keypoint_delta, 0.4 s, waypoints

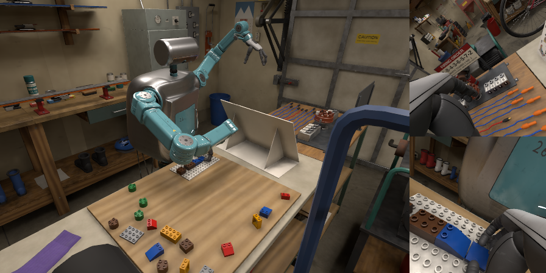R -11 638 1006, -19 96 -21, -72 1 69, 16, tips 16 25 107, 17 67 108, 7 45 63. L 307 250 1507, 0 100 0, -89 0 46, 96, tips 15 12 123, 21 -106 124, 4 -106 125. Base. Camera 657, 0 45 89, 100 -1 0

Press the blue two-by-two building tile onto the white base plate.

R495497503499502509520502487t499511495i502487494m500500500 L501500500498500499498501499 B500500500
